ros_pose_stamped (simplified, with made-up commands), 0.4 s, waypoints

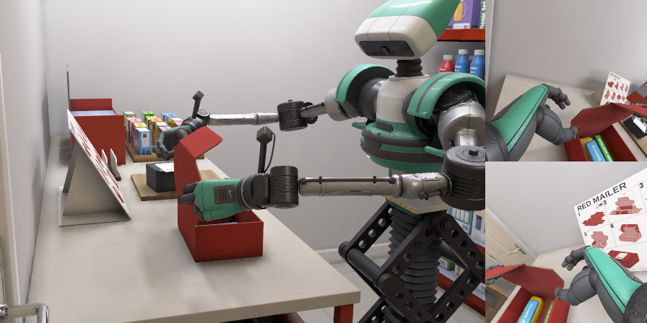R 601 -222 1067, 0 92 -39, 100 0 1, 44, tips 15 17 125, 23 76 126, 7 77 126, -10 41 66, -22 39 59. L 604 210 1063, 0 -92 -39, -100 0 -1, 44, tips 15 -17 124, 24 -77 125, 6 -77 126, -10 -40 66, -21 -39 59. Base. Camera 818 1285 1379, -26 -94 -22, -97 26 1
right_pose: {position: {x: 0.6006, y: -0.2219, z: 1.0675}, orientation: {x: -0.585, y: -0.593, z: -0.395, w: 0.387}}
right_gripper: {position: 0.0443}
right_thumb: {thumb_x: 0.0151, thumb_y: 0.0174, thumb_z: 0.1246}
right_index: {index_x: 0.0234, index_y: 0.0763, index_z: 0.1261}
right_middle: {middle_x: 0.0067, middle_y: 0.0771, middle_z: 0.1257}
right_ring: {ring_x: -0.0097, ring_y: 0.0405, ring_z: 0.0657}
right_little: {little_x: -0.0218, little_y: 0.0395, little_z: 0.0592}
left_pose: {position: {x: 0.6038, y: 0.2098, z: 1.0633}, orientation: {x: 0.587, y: -0.593, z: 0.391, w: 0.388}}
left_gripper: {position: 0.0444}
left_thumb: {thumb_x: 0.0154, thumb_y: -0.0172, thumb_z: 0.1239}
left_index: {index_x: 0.0238, index_y: -0.0767, index_z: 0.1252}
left_middle: {middle_x: 0.0065, middle_y: -0.0766, middle_z: 0.1256}
left_ring: {ring_x: -0.0098, ring_y: -0.0400, ring_z: 0.0657}
left_little: {little_x: -0.0210, little_y: -0.0394, little_z: 0.0591}
base: {forward: 0.0000, left: 0.0000, turn_left: 0.000}

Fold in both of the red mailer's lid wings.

right_pose: {position: {x: 0.6032, y: -0.1727, z: 1.0678}, orientation: {x: -0.583, y: -0.595, z: -0.396, w: 0.386}}
right_thumb: {thumb_x: 0.0152, thumb_y: 0.0171, thumb_z: 0.1247}
right_index: {index_x: 0.0234, index_y: 0.0764, index_z: 0.1261}
right_ring: {ring_x: -0.0097, ring_y: 0.0405, ring_z: 0.0659}
right_little: {little_x: -0.0214, little_y: 0.0395, little_z: 0.0586}
left_pose: {position: {x: 0.6057, y: 0.1558, z: 1.0648}, orientation: {x: 0.588, y: -0.593, z: 0.393, w: 0.385}}
left_thumb: {thumb_x: 0.0154, thumb_y: -0.0171, thumb_z: 0.1239}
left_index: {index_x: 0.0234, index_y: -0.0769, index_z: 0.1253}
left_middle: {middle_x: 0.0059, middle_y: -0.0769, middle_z: 0.1250}
left_ring: {ring_x: -0.0099, ring_y: -0.0402, ring_z: 0.0653}
left_little: {little_x: -0.0214, little_y: -0.0395, little_z: 0.0584}
base: {forward: 0.0000, left: -0.0001, turn_left: 0.000}
